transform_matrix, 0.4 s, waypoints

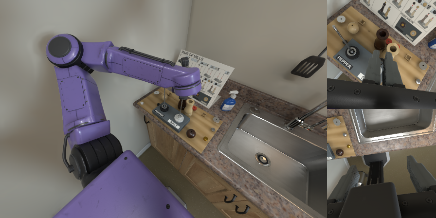R 552 -200 487, 0 0 -100, 0 -100 0, 94. L 481 245 271, 61 33 -72, 47 -88 0, 11. Base. Head 41 49. Camera 109 51 603, 50 43 -75, 66 -75 0
right matrix: 1.000 0.001 0.002 0.552 0.001 -1.000 0.000 -0.200 0.002 0.000 -1.000 0.487; gripper: 0.094
left matrix: 0.632 0.472 0.615 0.481 0.339 -0.882 0.328 0.245 0.697 0.001 -0.717 0.271; gripper: 0.011
base: 0.000 0.000 0.000
head: 0.716 0.849

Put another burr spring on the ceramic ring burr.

right matrix: 1.000 0.001 0.002 0.553 0.001 -1.000 -0.001 -0.199 0.002 0.001 -1.000 0.487
left matrix: 0.632 0.472 0.615 0.481 0.339 -0.882 0.328 0.246 0.697 0.001 -0.717 0.158; gripper: 0.000
